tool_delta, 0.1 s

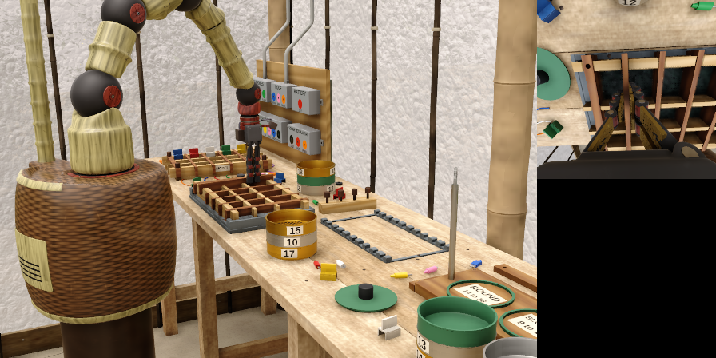R -71 528 2116, 0 100 -1, 38 -1 -93, 9. Base. Camera 605, -1 25 97, 100 3 0

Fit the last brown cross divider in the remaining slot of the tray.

R500501515500500500491 B500500500
